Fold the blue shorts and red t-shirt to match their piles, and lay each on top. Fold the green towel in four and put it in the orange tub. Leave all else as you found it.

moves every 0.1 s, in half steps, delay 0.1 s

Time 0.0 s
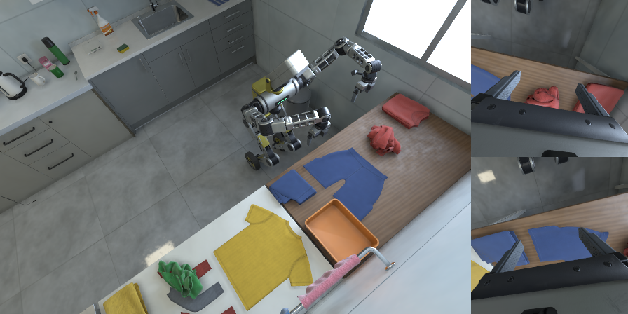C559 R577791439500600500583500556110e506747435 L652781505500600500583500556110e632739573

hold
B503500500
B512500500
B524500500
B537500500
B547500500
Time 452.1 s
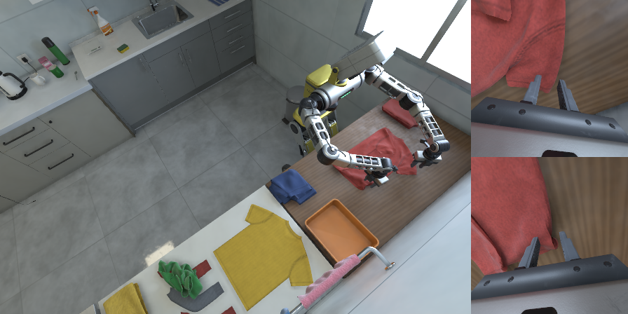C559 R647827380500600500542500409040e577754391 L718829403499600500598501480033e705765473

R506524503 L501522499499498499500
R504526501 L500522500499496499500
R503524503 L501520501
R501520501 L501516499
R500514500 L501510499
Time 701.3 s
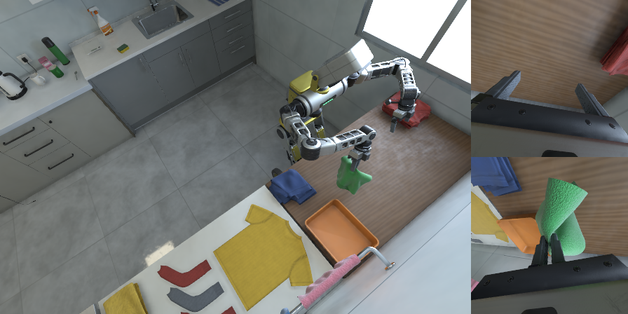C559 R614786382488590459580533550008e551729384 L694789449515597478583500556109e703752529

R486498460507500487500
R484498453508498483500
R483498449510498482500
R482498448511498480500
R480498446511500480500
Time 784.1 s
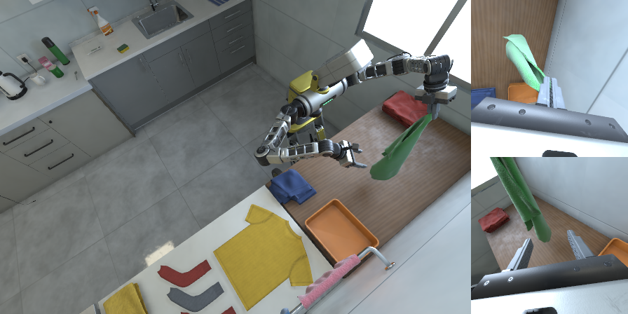C559 R612747377585553499498500400069e500745390 L669704396526588461549453427002e666700473

R511504503500492500500
R524508504501484499494
R533510504501478499500
R537512506500472497493
R540512508500468497500
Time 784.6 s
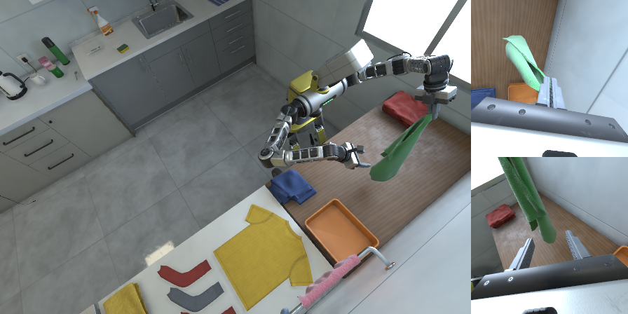C559 R617748378585552510511501401057e504747388 L669704396526588461549453427002e666700473

R544514510500468497494
R548516508500466497500
R547516507501464499494e571512480
R547516507501464499500e572506484
R545516508501466496495
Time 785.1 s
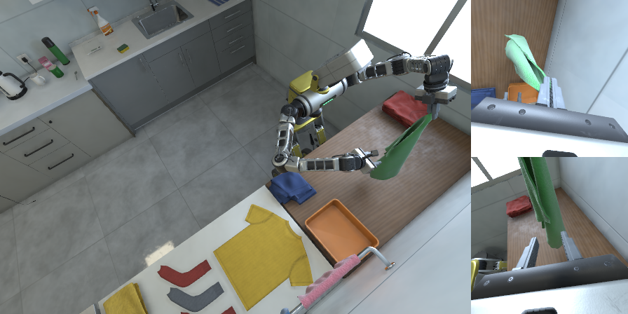C559 R629752380578550537543501410045e520751382 L669704396526588461549453427002e666700473

R542514508501466496500
R540514506500468497496
R537512506500472497500
R531510506501476499500
R524508504500480500500
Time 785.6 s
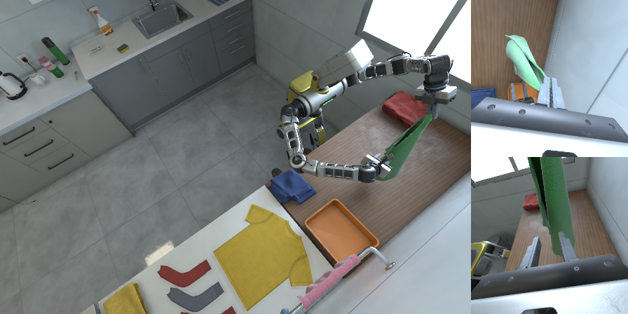C559 R639756382566547558566500425036e541752380 L669704396526588461549453427002e666700473

R518506504500486500500
R511504503500492500500
R504502501500498500497
R500500500500500500497
R499500499
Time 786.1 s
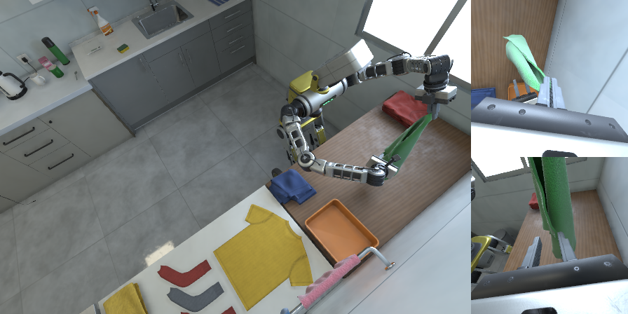C559 R644757383559547565574500433033e551752382 L669704396526588461549453427002e666700473

hold
hold
hold
hold
hold
hold
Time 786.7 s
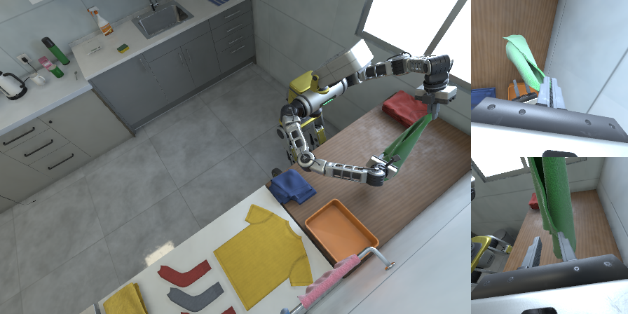C559 R643757383559547565574500433033e551752382 L669704396526588461549453427002e666700473

hold
hold
hold
hold
hold
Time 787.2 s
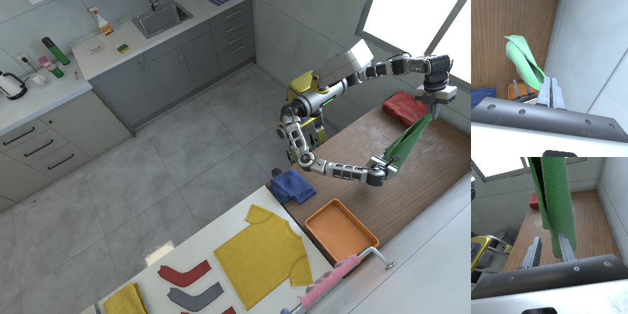C559 R643757383559547565574500433033e551752382 L669704396526588461549453427002e666700473

hold
hold
hold
hold
hold
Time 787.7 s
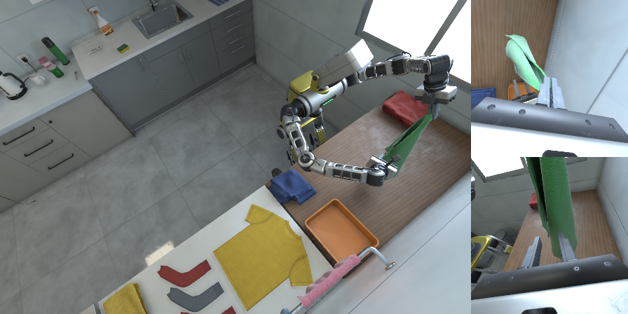C559 R643757383559547565574500433033e551752382 L669704396526588461549453427002e666700473

hold
hold
hold
hold
hold
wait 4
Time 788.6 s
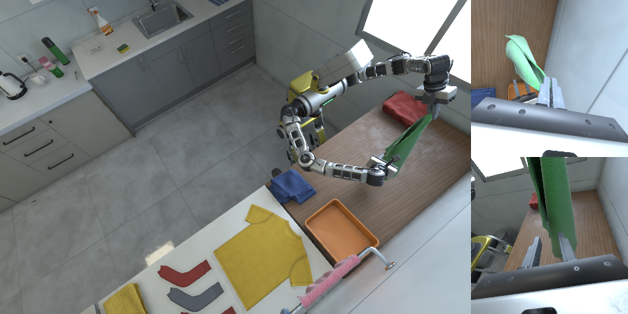C559 R643757383559547565574500433033e551752382 L669704396526588461549453427002e666700473

hold
hold
hold
hold
hold
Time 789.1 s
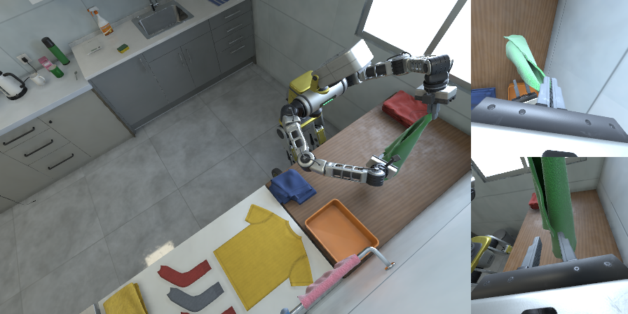C559 R643757383559547565574500433033e551752382 L669704396526588461549453427002e666700473

hold
hold
hold
hold
hold
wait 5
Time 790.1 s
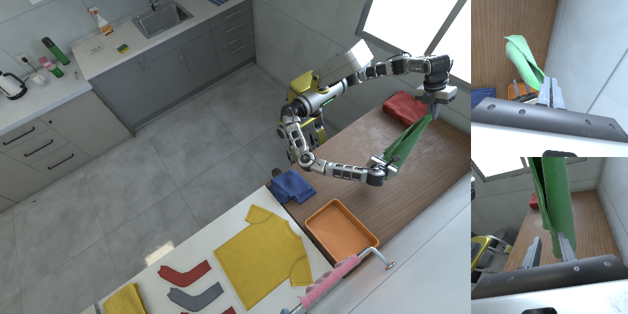C559 R643757383559547565574500433033e551752382 L669704396526588461549453427002e666700473

hold
hold
hold
hold
hold
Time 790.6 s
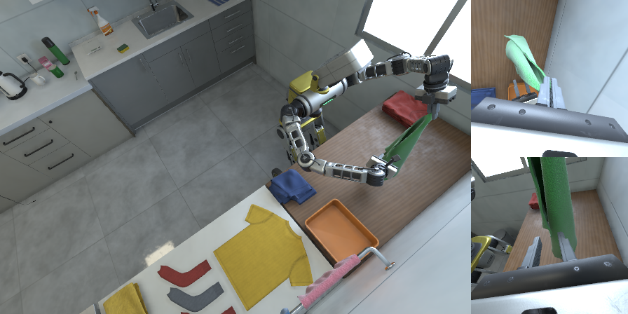C559 R643757383559547565574500433033e551752382 L669704396526588461549453427002e666700473

hold
hold
hold
hold
hold
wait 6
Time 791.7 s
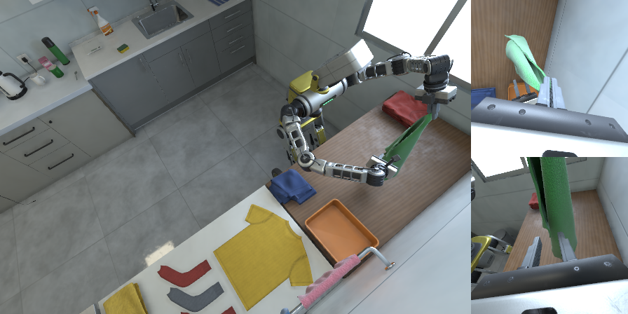C559 R643757383559547565574500433033e551752382 L669704396526588461549453427002e666700473

hold
hold
hold
hold
hold
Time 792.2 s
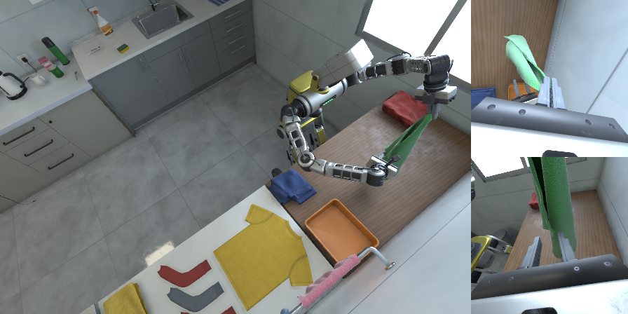C559 R643757383559547565574500433033e551752382 L669704396526588461549453427002e666700473

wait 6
R507504504499500499510
R513510507
R517514511500500500500
R517514514
R517514517
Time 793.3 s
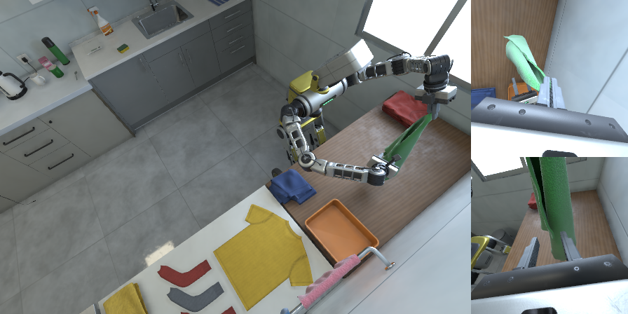C559 R646759384559547565574500433043e552753382 L669704396526588461549453427002e666700473

R517514517
R517514517
R516512518
R516512518
R516512516
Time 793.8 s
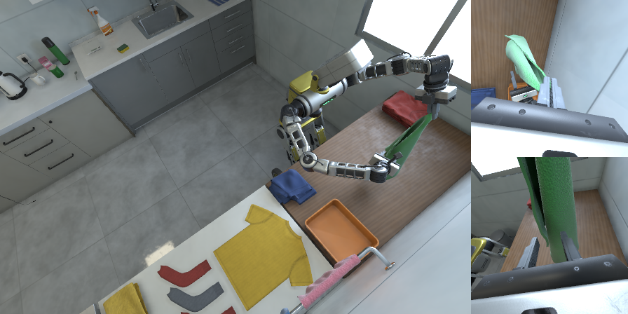C559 R650763389559547565574500433043e554755382 L669704396526588461549453427002e666700473

R510508510
hold
hold
R500500500500500500492
hold
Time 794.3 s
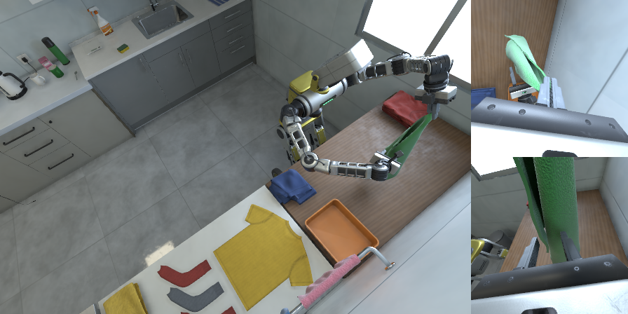C559 R652764391559547565574500433043e555756383 L669704396526588461549453427002e666700473

R500500500500500500488
hold
R500500500500500500489
hold
R500500500500500500494
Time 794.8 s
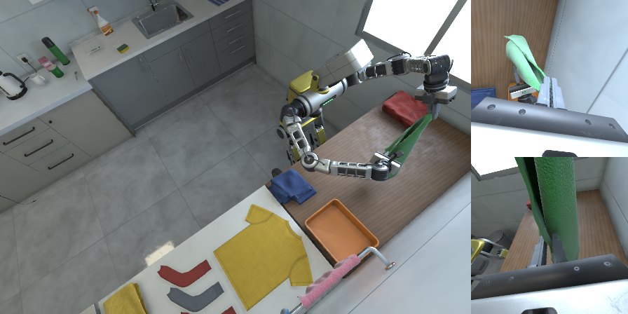C559 R652764391559547565574500433012e555756383 L669704396526588461549453427002e666700473

R500500500500500500494
hold
hold
hold
hold
